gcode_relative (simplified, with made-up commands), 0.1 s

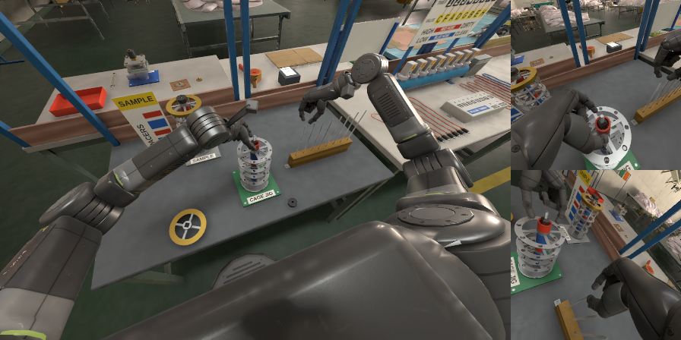R 471 -390 282, -1 7 -100, 80 59 4, 3, tips 16 33 123, 16 60 124, 7 43 73, -10 40 65, -21 39 58. L 450 -164 274, -9 -50 -86, -99 17 0, 29, tips 15 -16 125, 15 -77 126, 6 -44 71, -10 -40 62, -21 -40 56. Base. Head -21 54. Camera 65 -30 685, 53 -21 -82, -36 -93 0

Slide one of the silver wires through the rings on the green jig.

T1 G91 G1 X-0.7 Y-1.4 Z-1.5 A-0.9 B-0.3 C0.0 S5.5
T1 M100 (thumb) -0.6 -8.7 2.4
T1 M100 (index) -1.5 9.8 2.4
T1 M100 (middle) -1.0 -0.5 2.2
T1 M100 (ring) 0.0 -0.5 2.2
T1 M100 (little) -0.2 -0.2 1.3
T2 G91 G1 X2.6 Y14.9 Z4.7 A-0.5 B0.2 C-0.5 S29.3
T2 M100 (index) 0.0 1.2 -1.0
T2 M100 (ring) 0.1 0.1 1.6
